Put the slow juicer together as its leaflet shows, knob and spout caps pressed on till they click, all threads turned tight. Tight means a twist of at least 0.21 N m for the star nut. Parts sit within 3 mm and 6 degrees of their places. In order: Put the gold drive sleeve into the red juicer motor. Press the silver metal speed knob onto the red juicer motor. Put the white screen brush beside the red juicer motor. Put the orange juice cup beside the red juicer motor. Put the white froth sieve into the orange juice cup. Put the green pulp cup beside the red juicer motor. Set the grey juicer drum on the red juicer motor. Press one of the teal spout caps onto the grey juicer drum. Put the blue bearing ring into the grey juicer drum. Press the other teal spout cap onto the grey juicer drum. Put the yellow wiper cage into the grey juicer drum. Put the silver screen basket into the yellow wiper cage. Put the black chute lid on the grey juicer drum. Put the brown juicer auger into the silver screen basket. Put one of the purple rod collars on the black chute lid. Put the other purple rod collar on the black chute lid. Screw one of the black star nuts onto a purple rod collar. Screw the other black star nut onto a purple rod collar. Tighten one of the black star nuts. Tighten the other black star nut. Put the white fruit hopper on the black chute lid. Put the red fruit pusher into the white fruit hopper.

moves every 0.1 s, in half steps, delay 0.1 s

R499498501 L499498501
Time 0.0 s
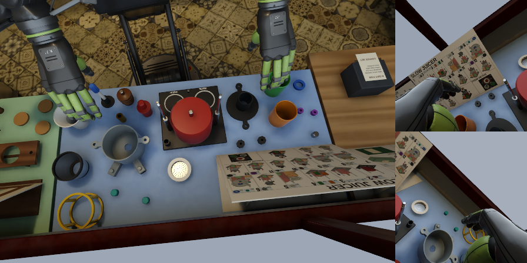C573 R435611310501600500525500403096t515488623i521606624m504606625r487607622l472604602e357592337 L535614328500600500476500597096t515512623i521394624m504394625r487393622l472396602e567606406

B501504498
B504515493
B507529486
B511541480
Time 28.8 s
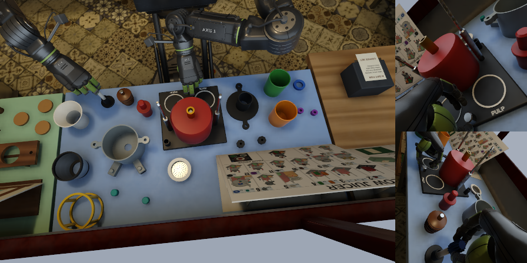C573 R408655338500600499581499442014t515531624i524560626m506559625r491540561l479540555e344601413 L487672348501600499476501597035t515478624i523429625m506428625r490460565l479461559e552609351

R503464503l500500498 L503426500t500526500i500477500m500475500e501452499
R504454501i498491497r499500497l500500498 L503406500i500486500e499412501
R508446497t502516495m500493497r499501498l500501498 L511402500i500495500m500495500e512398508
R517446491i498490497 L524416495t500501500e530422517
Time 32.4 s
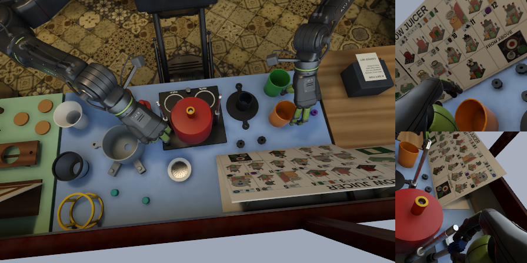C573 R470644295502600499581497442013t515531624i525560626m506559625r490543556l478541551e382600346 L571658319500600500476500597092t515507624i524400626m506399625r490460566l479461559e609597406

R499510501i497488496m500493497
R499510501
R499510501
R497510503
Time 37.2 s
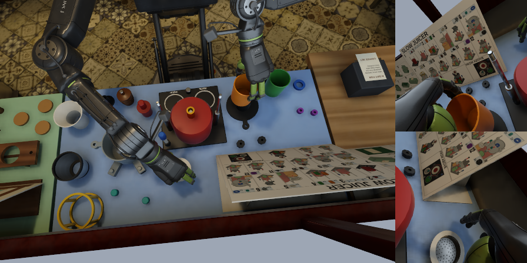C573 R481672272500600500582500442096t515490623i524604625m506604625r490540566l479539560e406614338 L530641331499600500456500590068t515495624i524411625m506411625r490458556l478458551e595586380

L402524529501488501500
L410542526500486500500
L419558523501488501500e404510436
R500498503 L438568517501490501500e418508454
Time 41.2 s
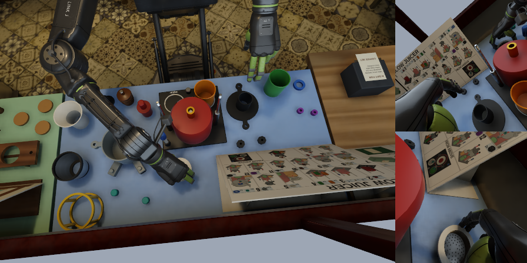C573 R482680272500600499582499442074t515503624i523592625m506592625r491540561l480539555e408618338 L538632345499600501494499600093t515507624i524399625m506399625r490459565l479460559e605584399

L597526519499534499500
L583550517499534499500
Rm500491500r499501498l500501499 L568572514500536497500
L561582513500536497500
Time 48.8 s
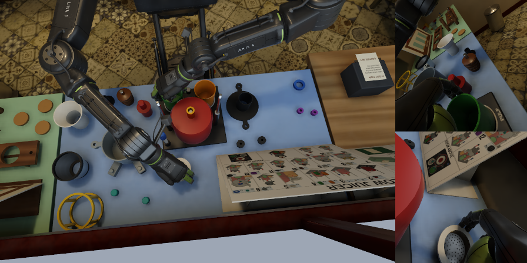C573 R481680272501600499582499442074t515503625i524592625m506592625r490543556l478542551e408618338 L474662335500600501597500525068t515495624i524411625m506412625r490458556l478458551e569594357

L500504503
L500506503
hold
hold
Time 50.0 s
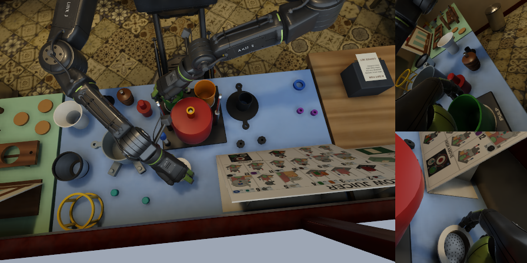C573 R481680272501600499582499442074t515503625i524592625m506592625r490543556l478542551e408618338 L474662335500600501597499526081t515501624i524405625m506406625r490458557l478459552e569594357

L500462503500502500500r500501504l501503504
L500466503r500500503l501502505
L500478503t500499500r500500502
L501488501r500500502
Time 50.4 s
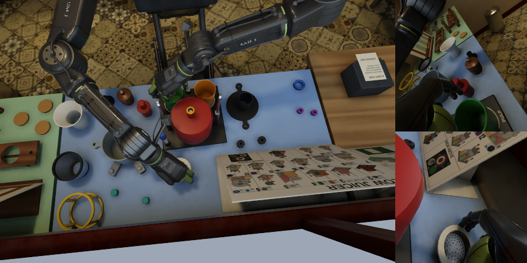C573 R481680272501600499582499442074t515503625i524592625m506592625r490543556l478542551e408618338 L474656335500600502597499524084t515503624i524404625m506404625r490460562l478461557e569592358

Lr500500502l500500502
Lr500500502
Lr500500502
R500496503 L503496503t500494500i500506500m500506500r500500502
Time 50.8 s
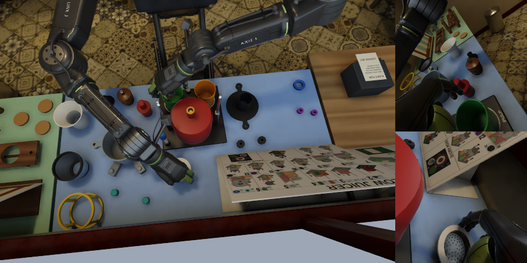C573 R481680272501600499581499442074t515503625i524592625m506592625r490543556l478542551e408618338 L474655335500600502597499524083t515502624i524404625m506404625r490460564l478461560e570591358

R500486503 L517492505499496499500t500498500i500501500m500501500
R500470503 L536486509499492499500t500492501i500504501m500504500r500499500l501500499e530484520
R500440503 L563478512500488500500t500495500i500505500m500505500r500499500l501500500e555480538
R500416503 L586472517499484501500t500496500i500504500m500505500e571482555
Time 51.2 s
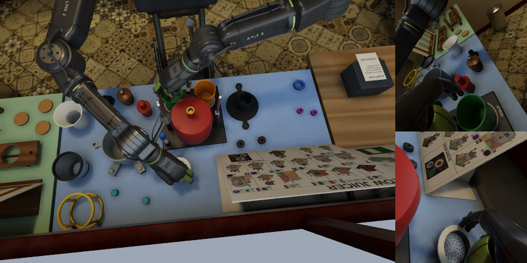C573 R481676272500600499582499442074t515503625i524592625m506592625r490543556l478542551e407617338 L480653336501600501596499528075t515497625i524407626m506407625r490460566l479461559e573589360

R503400508 L597468519497480500500t500498499m500505500r500500501
R508398518 L597470519499480499500t500497500i500504500m500505500
R510398531 L595478518501480499500
R513404542e486448501 L597488516501482499500
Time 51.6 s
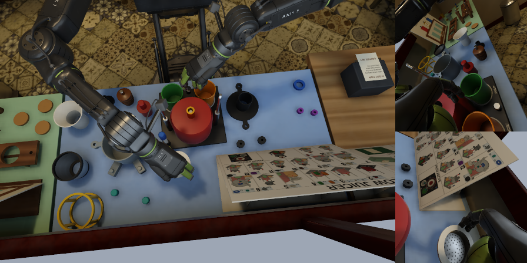C573 R482654274501600499581499442074t515503625i524592625m506592625r490543556l478542551e404607337 L500647339500600500591500542064t515492624i524413626m506414625r490460566l479461560e590586375

R513404548e485448505 L598500517499482499500t500494500i500501500m500502500r500500499l500500499
R516404550e489446506 L600510519499480499500t500501500m501500500r500500499l499500500
R516412556 L600516519501480499500t500494500i500503500m500503500l500500499
R519418562 L598516517501480499500t500502500i500501500m500499500r500500501l500500501
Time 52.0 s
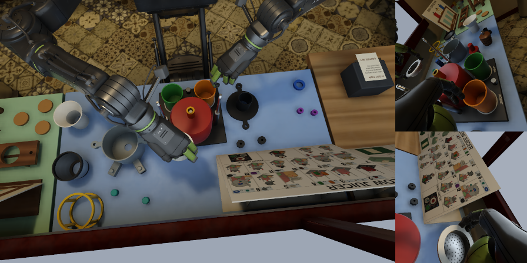C573 R486634285500600499582499442074t515503625i524592625m506592625r490543556l478542551e401596338 L522648343500600499584500555059t515489625i524415626m506416625r490460566l478461559e604590394

R523432573 L598516517499482499500r500500501l501500500
R526446584 L598516517499482499500
R529456592 L598516517500480497500
R529460595e505462507 L598516517500480497500
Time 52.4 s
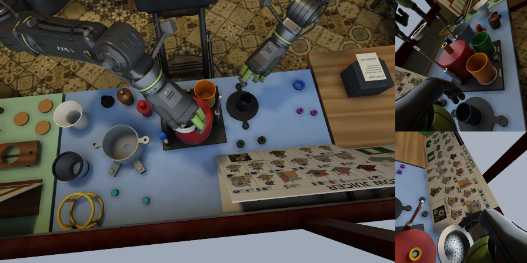C573 R491621301500600499581499442074t515503625i524592625m506592625r490543556l478542551e399588340 L544652346500600499575501566059t515490625i524416626m506415625r490460566l479461560e611597416

R529464595 L598516517499480499500
R529474592 L597520516499480499500
R526504587 L590530515499482499500
R523534578 L587540515501480499500
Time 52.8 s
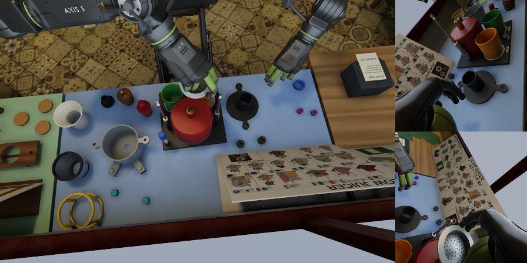C573 R498615321500600498581499442074t515503625i524592625m506592625r490543556l478542551e401580341 L566657349501600498564501577060t515490625i524416626m506415625r490460566l479461560e612602435

R521560571 L584548515500480497500e490516543
R520572567e522514491 L583552514499480499500e489516539
R515584552 L583552514499482499500e493512529
R508588532 L577550514499482499500
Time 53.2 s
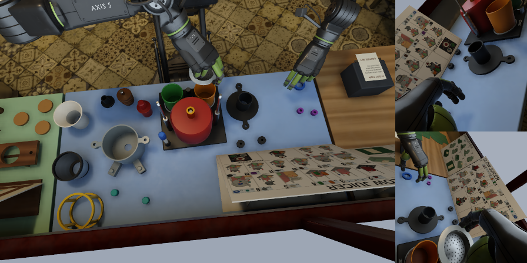C573 R503628336500600499582499442074t515503625i524592625m506592625r490543556l478542551e405582339 L585667352501600498552501585060t515490625i524416626m506415625r490460566l479461560e610605445

R501596517 L560542512499486499500
R497588506 L540524507499490499500
R497566500 L519510504
R497540500
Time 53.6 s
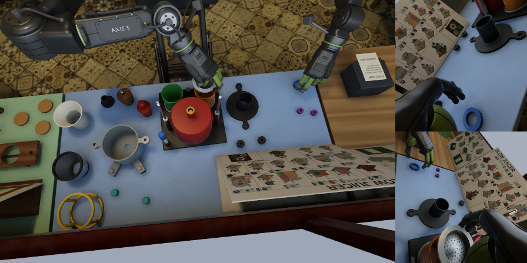C573 R504648339500600499582499442074t515503625i524592625m506592625r490543556l478542551e407592337 L597676354502600497544501590060t515490625i524416626m506415625r490460566l479461560e609606448

R499516501
hold
hold
hold
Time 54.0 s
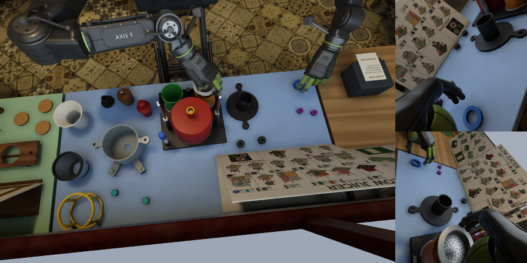C573 R504652339500600499582499442074t515503625i524592625m506592625r490543556l478542551e407596336 L597676354502600497544501590060t515490625i524416626m506415625r490460566l479461560e609606448

hold
hold
L496498502
L494498500
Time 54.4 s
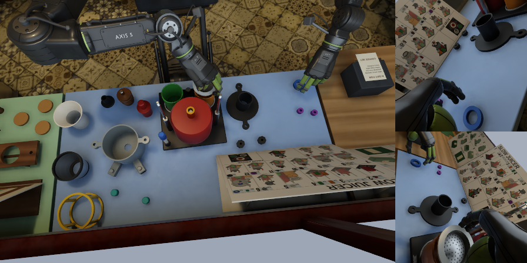C573 R504652339500600499582499442074t515503625i524592625m506592625r490543556l478542551e407596336 L597676354502600497544501590060t515490625i524416626m506415625r490460566l479461560e609606448

hold
hold
hold
R499502501
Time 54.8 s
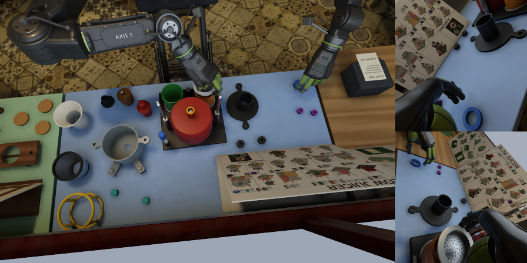C573 R504652339500600499582499442074t515503625i524592625m506592625r490543556l478542551e407596336 L596676354502600497544501590060t515490625i524416626m506415625r490460566l479461560e609606448

R499506501
R499508501499500501500
R499510501
R499510501
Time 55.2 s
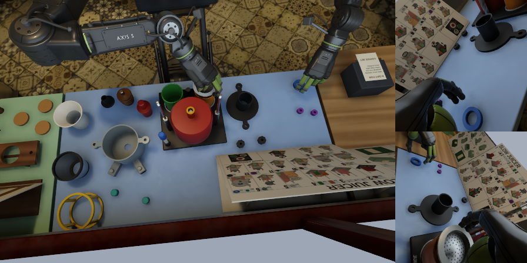C573 R504653339500600499582499442074t515503625i524592625m506592625r490543556l478542551e408597336 L596676354502600497544501590060t515490625i524416626m506415625r490460566l479461560e609606448

R497510503
R497508503e506498500
R497508500
R497508500
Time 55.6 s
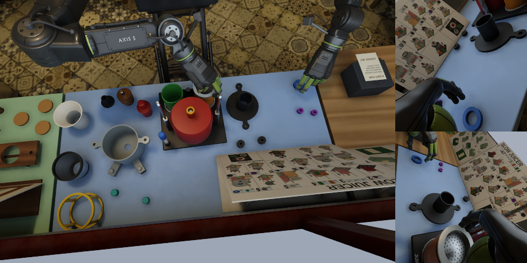C573 R504656339500600499582499442074t515503625i524592625m506592625r490543556l478542551e408598336 L596676354502600497544501590060t515490625i524416626m506415625r490460566l479461560e609606448

R499510501
R499510501
R499508501
R499506501
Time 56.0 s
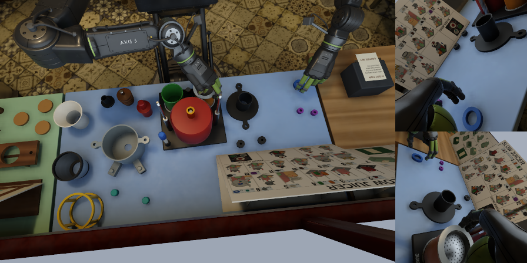C573 R504658339500600499582499442074t515503625i524592625m506592625r490543556l478542551e408599336 L596676354502600497544501590060t515490625i524416626m506415625r490460566l479461560e609606448

hold
hold
hold
Rt501511500i500494501m499494500
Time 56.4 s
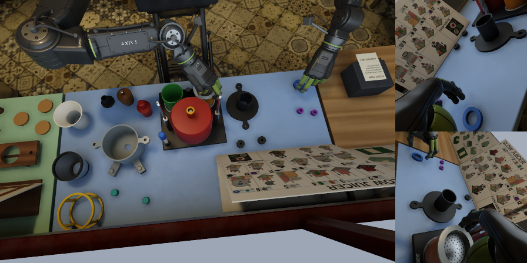C573 R504659339500600499582499442074t515503625i524592625m506592625r490543556l478542551e409600336 L596676354502600497544501590060t515490625i524416626m506415625r490460566l479461560e609606448

R496498502499498501500t500502500i500499500m500499500
Rt500498500i500502500m500502500
R499496501t500496500i500504500m500504500
R499484501t500493500i500507500m500507500r500499501l500499501
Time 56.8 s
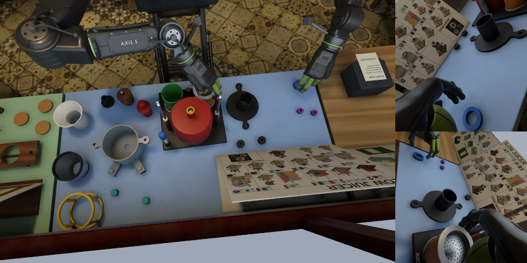C573 R504659339499600498582500443078t515501624i524594625m506593625r490543556l478542551e409600336 L596676354502600497544501590060t515490625i524416626m506415625r490460566l479461560e609606448

R499470501500502497500r500499502
R499448501i500503500r500498506l501498505
R497426500m500501500r500499504l501499504
R497412500i500499500r501498504l501499506
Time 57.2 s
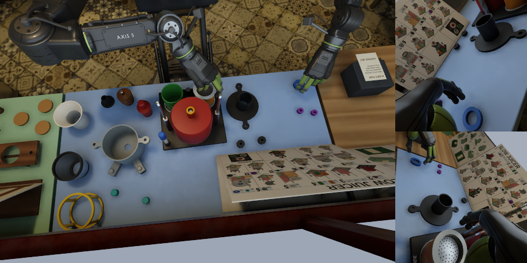C573 R504651339500600498582499442091t515494624i524600625m506599625r490541559l478540554e408596336 L596676354502600497544501590060t515490625i524416626m506415625r490460566l479461560e609606448

R497408500r500499505e502438510
R499406501l500499504
R499410501r500501503l500500502
R499428501r500500502
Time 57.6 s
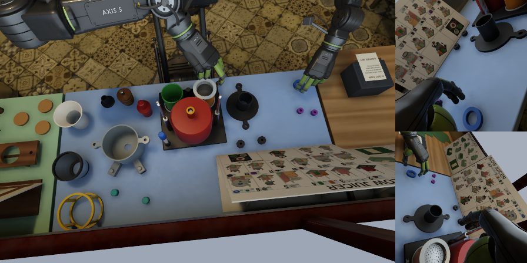C573 R504631339500600498582499442090t515494624i524599625m506600625r490540565l478539559e407584338 L596676354502600497544501590060t515490625i524416626m506415625r490460566l479461560e609606448

R497450500r500500501
R497474500
hold
hold
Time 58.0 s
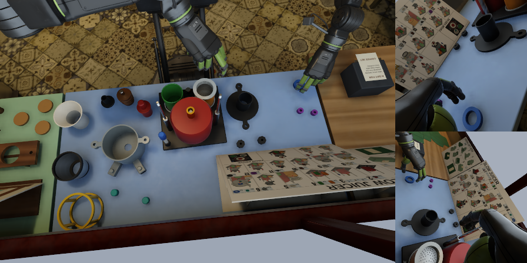C573 R504623339500600498582499442090t515494624i524599625m506600625r490540566l478539559e407579340 L596676354502600497544501590060t515490625i524416626m506415625r490460566l479461560e609606448

hold
hold
hold
R497500503
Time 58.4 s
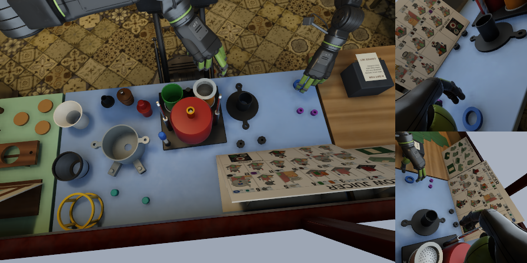C573 R504623339500600498582499442090t515494624i524599625m506600625r490540566l478539559e407579340 L596676354502600497544501590060t515490625i524416626m506415625r490460566l479461560e609606448

hold
hold
R497498500
hold
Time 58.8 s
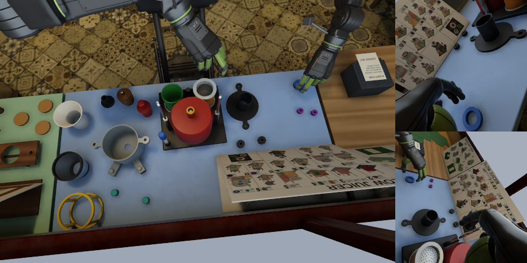C573 R504623339500600498582499442090t515494624i524599625m506600625r490540566l478539559e407579340 L596676354502600497544501590060t515490625i524416626m506415625r490460566l479461560e609606448

hold
Rt500496499i500505498m500502499r500500501
Rt499486495i499516493m500510496r499502514l501498506
Rt499477489i498525486m499521490r497525542l499506530
